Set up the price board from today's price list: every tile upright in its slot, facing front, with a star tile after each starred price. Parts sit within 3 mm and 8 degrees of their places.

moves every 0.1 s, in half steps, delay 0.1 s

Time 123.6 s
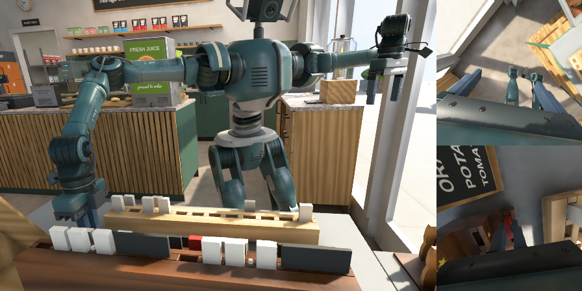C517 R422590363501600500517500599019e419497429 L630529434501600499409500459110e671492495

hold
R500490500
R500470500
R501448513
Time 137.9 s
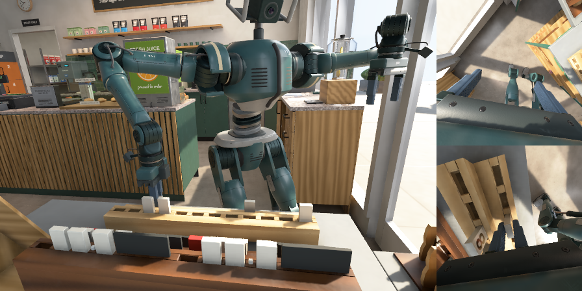C517 R451593402500600500517499599013e415486444 L630529434501600499409500459110e671492495

hold
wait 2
R500480500
R500454500
R500426493
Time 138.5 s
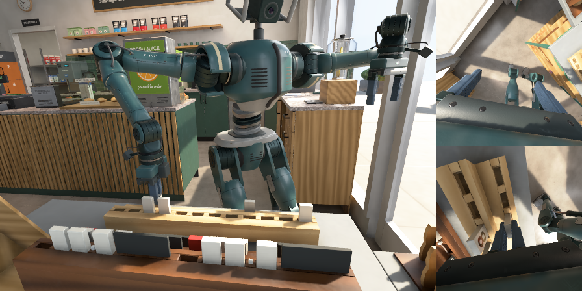C517 R451590402500600500517500599011e415486445 L630529434501600499409500459110e671492495

R500410483e498480545
R502410462e497496529
R504422442
R503448419
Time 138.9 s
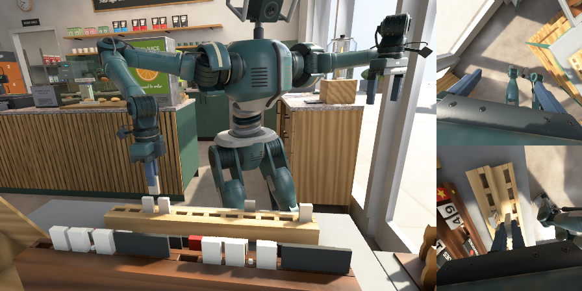C517 R451572397501600500517500599011e414482453 L630529434501600499409500459110e671492495

R504474403
R504496396
R504510396
R504520400
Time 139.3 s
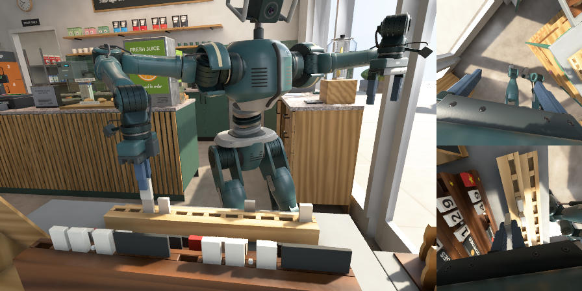C517 R452567377501600501517499599011e415488441 L630529434501600499409500459110e671492495

R505526406497500500500
R503528429
R501526457
R499516480
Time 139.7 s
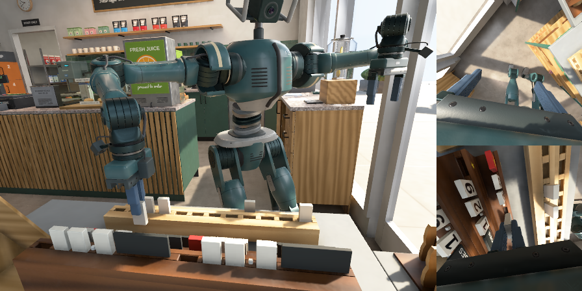C517 R453573359501600500517499599011e421499425 L630529434501600499409500459110e671492495

hold
hold
hold
R497518500
R497538500
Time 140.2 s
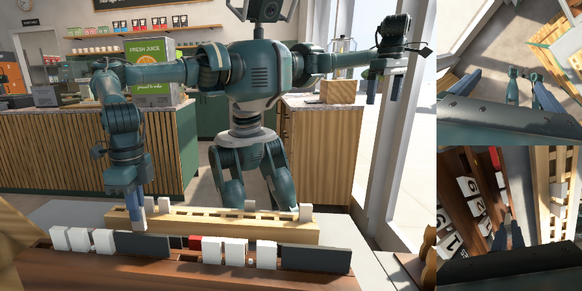C517 R453574358501600500517500599011e421499424 L630529434501600499409500459110e671492495

R497552500
R500554500
R500546500
R500534500
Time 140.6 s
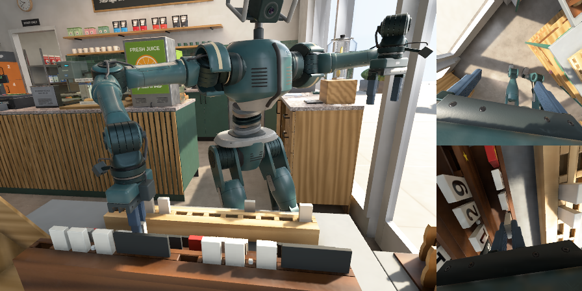C517 R453586358501600500517500599011e422502421 L630529434501600499409500459110e671492495

R500526500
R499524502
hold
R500504500
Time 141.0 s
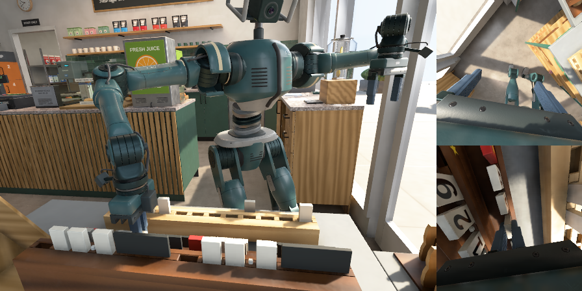C517 R453590358501600500517500599011e423503420 L630529434501600499409500459110e671492495

hold
hold
R500500500500500500515
hold
hold
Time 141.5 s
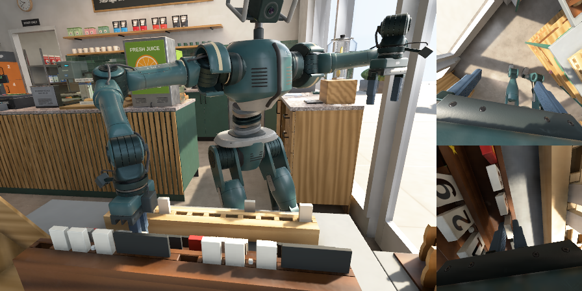C517 R453590358501600500517500599020e423503420 L630529434501600499409500459110e671492495

hold
R500488500
R499468502
R502442511
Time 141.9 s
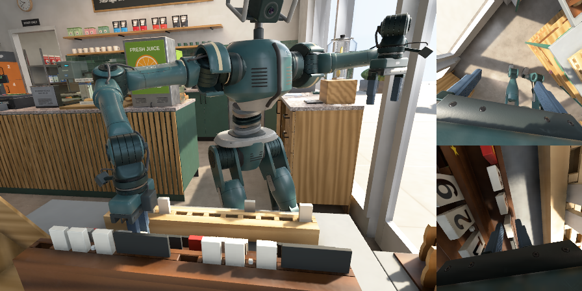C517 R453589358501600500517500599026e423503421 L630529434501600499409500459110e671492495

R505424531
R511420551500500500514
R514426568
R516434579501500498500e475458571
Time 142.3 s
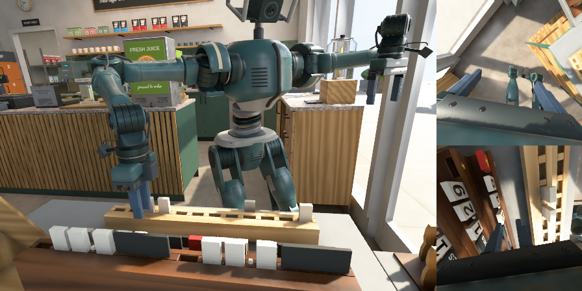C517 R454573366501600499516501599032e419496428 L630529434501600499409500459110e671492495

R515442586e480464571
R516448589e483464576
R518452590e488462577
R516466579e493470566
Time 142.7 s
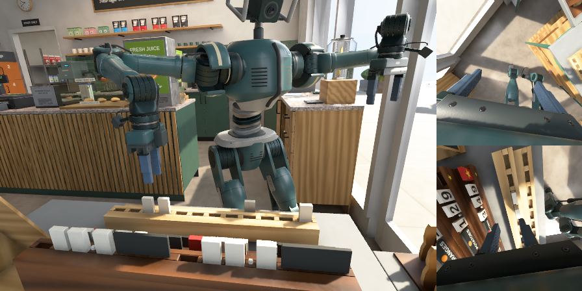C517 R457560387501600499516500599040e414486447 L630529434501600499409500459110e671492495

R512484557e497480547
R506500533
R502502514
hold
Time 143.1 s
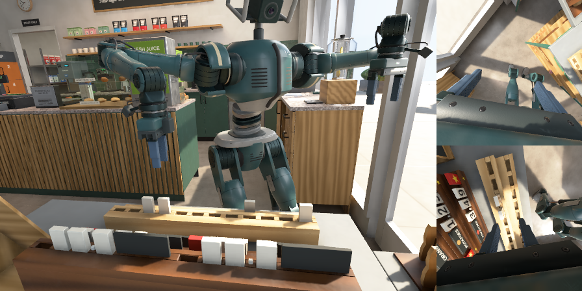C517 R459558395501600500516500599040e414483453 L630529434501600499409500459110e671492495

hold
hold
hold
hold
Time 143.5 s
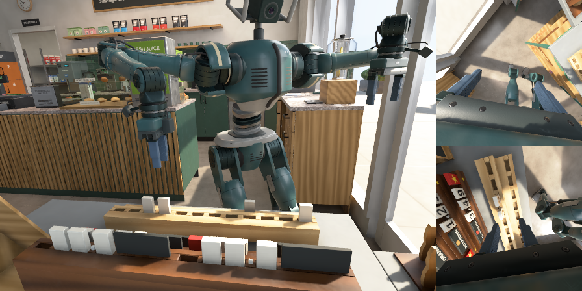C517 R459558395501600500516500599040e414483453 L630529434501600499409500459110e671492495

hold
hold
hold
hold
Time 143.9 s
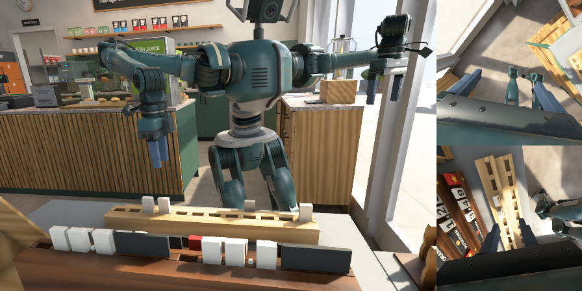C517 R459558395501600500516500599040e414483453 L630529434501600499409500459110e671492495

done
